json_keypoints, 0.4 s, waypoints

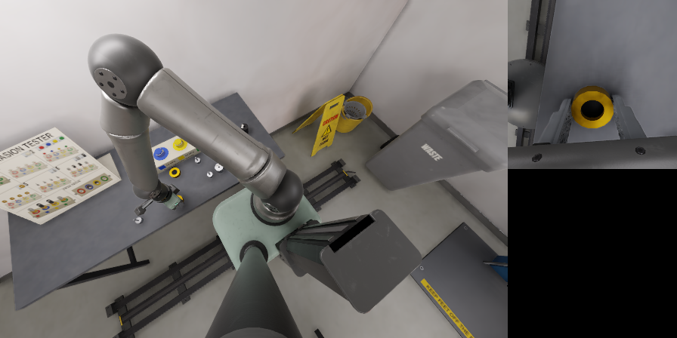R 281 327 14, 1 0 -100, 94 34 1, 46. Base. Camera -20 120 754, 31 -20 -93, -53 -85 0
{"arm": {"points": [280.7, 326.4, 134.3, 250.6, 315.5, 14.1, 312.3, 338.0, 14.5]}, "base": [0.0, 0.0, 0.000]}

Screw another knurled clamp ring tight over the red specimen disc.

{"arm": {"points": [330.2, 340.5, 188.2, 310.8, 321.0, 68.2, 350.2, 359.4, 68.2]}, "base": [0.0, 0.1, 0.000]}
